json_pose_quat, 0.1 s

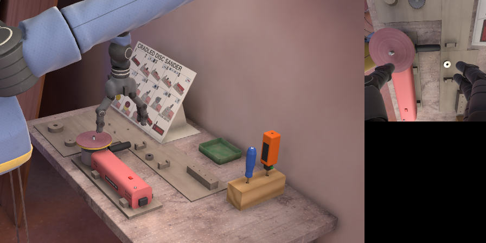R 588 -28 151, 1 0 -100, 96 -28 1, 134, tips 0 -79 177, 15 77 178, -15 77 178. Base. Camera -509 -1361 1026, 65 62 -45, 71 -71 5
{"arm": {"position": [0.588, -0.028, 0.151], "rotation": [0.004, 0.798, 0.602, 0.003], "gripper": 0.134, "thumb": [0.000, -0.079, 0.177], "index": [0.015, 0.077, 0.178], "middle": [-0.015, 0.077, 0.178]}, "base": [0.000, 0.000, 0.000]}

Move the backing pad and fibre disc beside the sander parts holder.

{"arm": {"position": [0.538, 0.006, 0.148], "rotation": [0.001, 0.776, 0.631, -0.002], "gripper": 0.135, "thumb": [0.000, -0.080, 0.177]}}
